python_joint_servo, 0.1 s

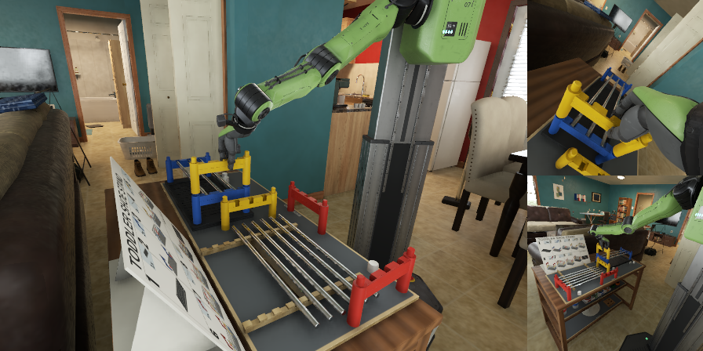R joints 31 46 33 -94 112, 319 -668 197, -10 -2 -99, -84 -54 10, 12, tips 15 38 125, 21 66 126, 3 65 130, -10 40 66. Torso joints 877. Base. Camera 1081 -553 441, -94 -2 -34, -3 100 3
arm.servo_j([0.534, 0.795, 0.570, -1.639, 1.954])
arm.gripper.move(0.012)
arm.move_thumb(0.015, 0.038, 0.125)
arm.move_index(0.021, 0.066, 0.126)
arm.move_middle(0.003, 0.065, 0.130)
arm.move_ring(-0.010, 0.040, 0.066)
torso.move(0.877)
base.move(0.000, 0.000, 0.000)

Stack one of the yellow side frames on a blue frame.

arm.servo_j([0.533, 0.795, 0.573, -1.641, 1.955])
arm.gripper.move(0.000)
arm.move_thumb(0.017, 0.064, 0.115)
arm.move_index(0.021, 0.053, 0.123)
arm.move_middle(0.004, 0.054, 0.126)
torso.move(0.872)
